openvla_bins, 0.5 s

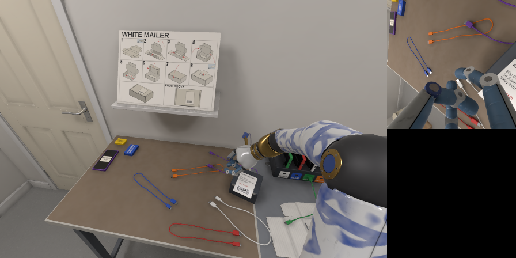R 139 151 720, -54 46 70, 70 71 7, 24, tips 0 29 102, 13 8 146, -14 8 147. Base. Camera 721, 0 -80 -60

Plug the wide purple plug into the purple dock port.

112 121 155 151 120 128 43 128 128 128 128 128 128 128 128 128 128 128 128
